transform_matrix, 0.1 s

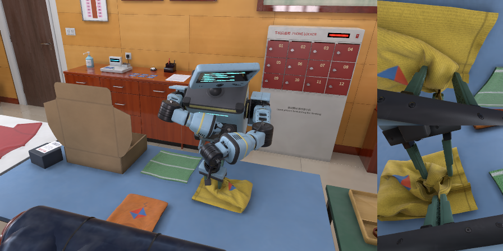R 524 111 813, 71 -1 -71, -2 -100 0, 4. L 600 108 803, -36 0 -93, -19 -98 7, 51. Base. Camera 1581 301 1536, -87 -28 -41, -31 95 1
right matrix: 0.706 -0.015 0.708 0.524 -0.011 -1.000 -0.010 0.111 0.708 -0.001 -0.707 0.813; gripper: 0.004
left matrix: 0.913 -0.192 -0.361 0.600 -0.206 -0.979 0.001 0.108 -0.353 0.073 -0.933 0.803; gripper: 0.051
base: 0.000 0.000 0.000

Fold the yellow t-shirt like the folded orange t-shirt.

right matrix: 0.707 -0.015 0.707 0.525 -0.011 -1.000 -0.010 0.111 0.707 -0.001 -0.707 0.813; gripper: 0.006
left matrix: 0.913 -0.192 -0.361 0.599 -0.206 -0.979 0.001 0.107 -0.353 0.074 -0.933 0.803; gripper: 0.045
